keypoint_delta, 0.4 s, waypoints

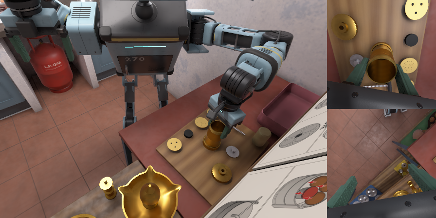R -313 304 469, 0 100 0, 99 0 11, 110. L 214 521 393, -1 100 -1, -48 0 88, 56. Base. Camera 628, 3 74 68, 100 -5 0

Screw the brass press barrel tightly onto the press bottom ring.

R500500500 L500502500515500496485500504 B500500500
